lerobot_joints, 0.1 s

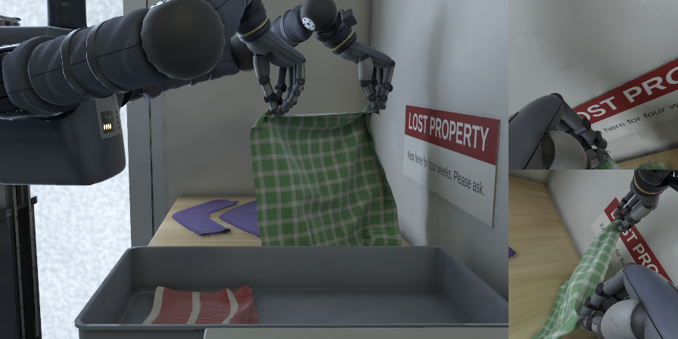R joints 99 36 -70 121 82 -82 46, 439 -28 310, 2 0 -100, 75 66 1, 0, tips 13 43 124, 23 50 125, 4 51 126, -13 47 122, -27 49 109. L joints 104 31 -86 90 59 -90 76, 647 138 309, 13 1 -99, -94 -31 -13, 0, tips 16 -37 125, 22 -49 125, 3 -45 124, -12 -47 122, -27 -49 109. Torso joints 653. Base. Camera 473 -1061 355, -7 99 -15, 100 7 0
{"right_j1.pos": 99.1, "right_j2.pos": 35.6, "right_j3.pos": -69.9, "right_j4.pos": 120.7, "right_j5.pos": 82.1, "right_j6.pos": -81.7, "right_j7.pos": 45.9, "right_grip.pos": 0, "right_thumb_x.pos": 13.0, "right_thumb_y.pos": 42.8, "right_thumb_z.pos": 124.2, "right_index_x.pos": 22.6, "right_index_y.pos": 50.4, "right_index_z.pos": 124.8, "right_middle_x.pos": 3.8, "right_middle_y.pos": 51.3, "right_middle_z.pos": 126.2, "right_ring_x.pos": -12.7, "right_ring_y.pos": 47.0, "right_ring_z.pos": 122.0, "right_little_x.pos": -27.5, "right_little_y.pos": 48.7, "right_little_z.pos": 109.0, "left_j1.pos": 103.7, "left_j2.pos": 30.5, "left_j3.pos": -85.5, "left_j4.pos": 90.5, "left_j5.pos": 59.1, "left_j6.pos": -89.6, "left_j7.pos": 76.2, "left_grip.pos": 0, "left_thumb_x.pos": 15.6, "left_thumb_y.pos": -37.2, "left_thumb_z.pos": 124.7, "left_index_x.pos": 22.2, "left_index_y.pos": -48.7, "left_index_z.pos": 125.2, "left_middle_x.pos": 2.8, "left_middle_y.pos": -45.3, "left_middle_z.pos": 124.3, "left_ring_x.pos": -12.2, "left_ring_y.pos": -47.0, "left_ring_z.pos": 121.5, "left_little_x.pos": -27.1, "left_little_y.pos": -48.6, "left_little_z.pos": 109.5, "t1.pos": 653.3, "forward.pos": 0.0, "left.pos": 0.0, "turn_left.pos": 0.0}

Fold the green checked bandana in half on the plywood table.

{"right_j1.pos": 98.9, "right_j2.pos": 29.8, "right_j3.pos": -72.0, "right_j4.pos": 123.1, "right_j5.pos": 79.7, "right_j6.pos": -82.3, "right_j7.pos": 54.1, "right_grip.pos": 0, "right_thumb_x.pos": 18.5, "right_thumb_y.pos": 72.7, "right_thumb_z.pos": 109.4, "right_index_x.pos": 19.8, "right_index_y.pos": 36.9, "right_index_z.pos": 118.1, "right_middle_x.pos": 4.9, "right_middle_y.pos": 41.4, "right_middle_z.pos": 121.1, "right_ring_x.pos": -12.7, "right_ring_y.pos": 47.7, "right_ring_z.pos": 122.0, "right_little_x.pos": -27.0, "right_little_y.pos": 49.1, "right_little_z.pos": 108.7, "left_j1.pos": 102.4, "left_j2.pos": 38.3, "left_j3.pos": -85.6, "left_j4.pos": 99.2, "left_j5.pos": 59.4, "left_j6.pos": -89.9, "left_j7.pos": 77.2, "left_grip.pos": 0, "left_thumb_x.pos": 18.9, "left_thumb_y.pos": -68.8, "left_thumb_z.pos": 109.8, "left_index_x.pos": 18.6, "left_index_y.pos": -31.3, "left_index_z.pos": 117.0, "left_middle_x.pos": 4.7, "left_middle_y.pos": -38.7, "left_middle_z.pos": 120.3, "left_ring_x.pos": -12.2, "left_ring_y.pos": -47.1, "left_ring_z.pos": 121.6, "left_little_x.pos": -27.0, "left_little_y.pos": -48.5, "left_little_z.pos": 109.5, "t1.pos": 653.9, "forward.pos": -0.1, "left.pos": 0.0, "turn_left.pos": 0.0}
